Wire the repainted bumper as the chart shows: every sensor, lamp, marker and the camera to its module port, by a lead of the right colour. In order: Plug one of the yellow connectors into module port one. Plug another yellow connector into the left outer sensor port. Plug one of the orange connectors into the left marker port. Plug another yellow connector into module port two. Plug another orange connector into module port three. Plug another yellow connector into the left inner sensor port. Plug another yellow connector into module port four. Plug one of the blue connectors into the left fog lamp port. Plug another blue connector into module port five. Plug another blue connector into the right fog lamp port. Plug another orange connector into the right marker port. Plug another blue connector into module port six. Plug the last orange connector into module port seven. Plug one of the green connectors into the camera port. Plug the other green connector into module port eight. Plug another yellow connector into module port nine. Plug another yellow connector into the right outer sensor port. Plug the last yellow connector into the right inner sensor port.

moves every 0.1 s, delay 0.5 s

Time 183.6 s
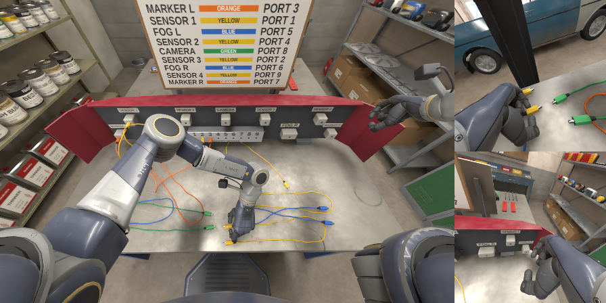C552 R610584340467592519549500587016t517525606i517568607m507544574r490540566l479539559e628554231 L504660282463593497493500600006t518469606i518439607m506457574r490460566l479461560e461572313 E500552

Lt502482491i504516490m500500497r500500497
L499500499t501482491i503517490m500500497r500500497l501499497
L499497499t502482491m500500497r500500497
L499489499m500500497r500500497l500500498
L499478499t501486493i502514493m500500497r500500497l500500498
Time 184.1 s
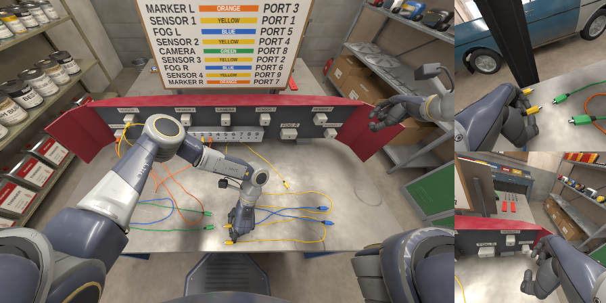C552 R610584340467592519549500587016t517525606i517568607m507544574r490540566l479539559e628554231 L504660282463593497493500600003t518467605i519442607m507457574r490460566l479461559e461572313 E500552

L499469499t501490495i501511495m500500497l500500498
L499463499t501493496i501508496m500500497r500499497l500499498
L499465500499500500500m500500497l500499498
L499473499l500499498
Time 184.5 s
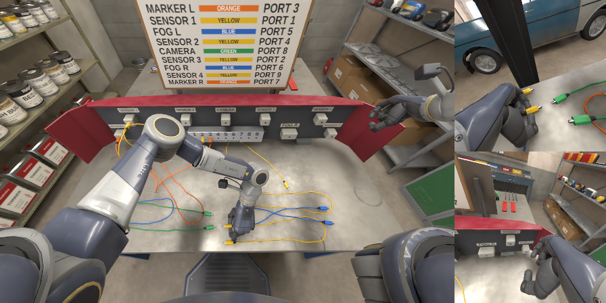C552 R610584340467593519549500587016t517525606i517568607m507544574r490540566l479539559e628554231 L504660282462593498493500600001t518466605i519442606m507457569r490460561l479460555e461572313 E500552

L499485499500500500500t501491496i501511494m500499498r500499499
L499494499t501493497i501509495l500499499
Li501509495m500499499r499499499
Lr499499499
